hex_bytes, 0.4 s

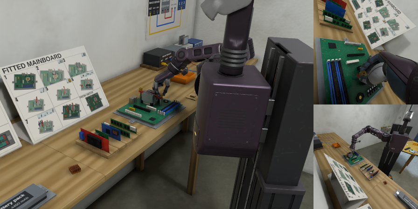R 49 570 1301, 0 100 0, -100 0 -8, 9, tips 12 27 104, 21 48 105, 5 50 105, -8 34 49, -18 34 45. Base. Camera 651, 2 43 90, 100 -5 0

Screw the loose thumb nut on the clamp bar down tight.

7F57F97FF8007E7CDFFFF8127FC8078008008008008008007FB8117E07FC80C7EB800800800
